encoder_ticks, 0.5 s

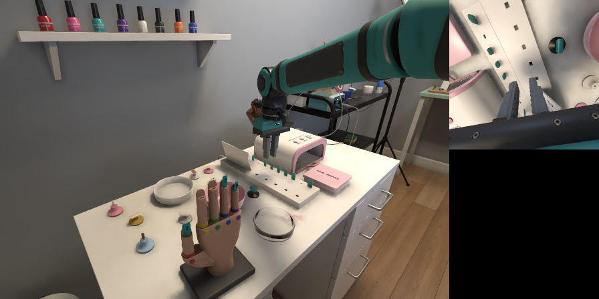R joints 24 28 79 0 74 -12, 845 -346 107, -1 0 -100, 20 98 0, 18. Camera 440 208 435, 68 -60 -42, -67 -74 -1
2319,2363,2941,2049,2889,1908,18

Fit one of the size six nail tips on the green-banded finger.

2344,2413,2892,2050,2885,1774,18
